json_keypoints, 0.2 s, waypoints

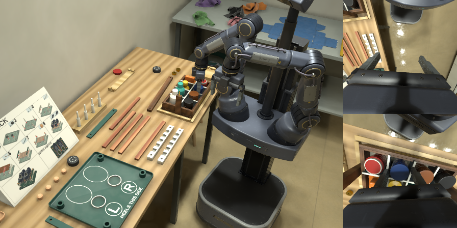R 59 -371 75, 0 0 -100, 86 50 0, 62. L 370 -72 321, 0 0 -100, 0 100 0, 110. Base. Camera 1483 401 1175, -65 -43 -63, -58 81 5
{"right": {"points": [59.2, -370.8, 194.7, 23.9, -391.3, 74.7, 94.4, -350.3, 74.7]}, "left": {"points": [370.7, -72.1, 441.1, 370.4, -6.9, 321.2, 370.4, -136.9, 321.0]}, "base": [0.0, 0.0, 0.000]}

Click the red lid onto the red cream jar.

{"right": {"points": [60.5, -380.8, 215.2, 21.4, -403.6, 95.2, 99.7, -358.0, 95.3]}, "left": {"points": [370.6, -72.1, 441.1, 370.4, -7.0, 321.1, 370.4, -137.0, 321.0]}, "base": [-0.2, -0.1, 0.000]}
